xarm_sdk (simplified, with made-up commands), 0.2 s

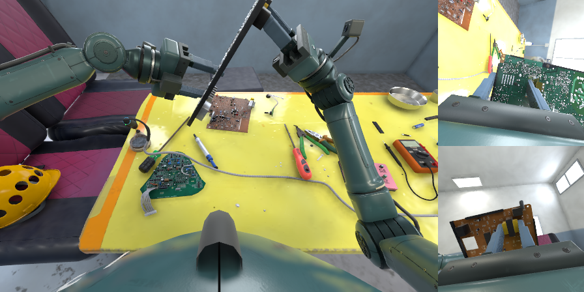R 499 -73 1068, 19 76 63, 97 -24 0, 30. L 517 19 924, 27 -86 -43, -11 -47 88, 63. Base. Head 0 48. Camera 108 0 1163, 67 0 -74, 0 -100 0
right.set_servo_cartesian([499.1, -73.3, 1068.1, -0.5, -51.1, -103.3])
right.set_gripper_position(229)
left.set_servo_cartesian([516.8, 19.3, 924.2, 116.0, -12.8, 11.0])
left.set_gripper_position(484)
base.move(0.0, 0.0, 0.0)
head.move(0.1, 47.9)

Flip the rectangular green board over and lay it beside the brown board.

right.set_servo_cartesian([499.1, -72.3, 1068.0, -0.5, -51.1, -103.2])
right.set_gripper_position(337)
left.set_servo_cartesian([516.6, 18.9, 924.6, 115.6, -12.8, 11.2])
left.set_gripper_position(407)
base.move(-0.1, 0.0, 0.0)
